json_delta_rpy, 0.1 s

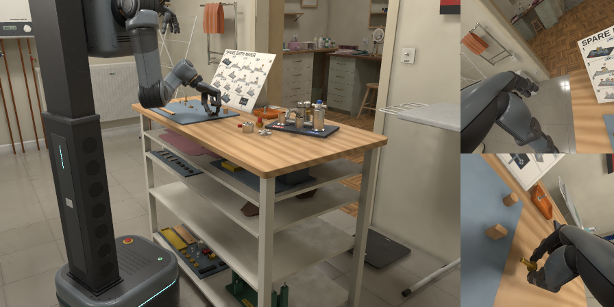R 411 -229 897, -20 -33 -92, 81 -59 3, 5, tips 16 31 124, 25 61 126, 6 44 68, -13 41 61. L 643 268 1217, 0 0 -100, -98 -20 0, 96, tips 17 13 122, 29 -106 123, 6 -107 125, -18 -107 121. Base. Camera -808 -1313 1288, 73 60 -34, 63 -78 -1

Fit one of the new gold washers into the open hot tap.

{"right": {"position": {"x": -1.3, "y": 5.1, "z": -0.4}, "rotation": {"roll": 3.6, "pitch": -1.4, "yaw": 0.6}, "grip": 0.00}}
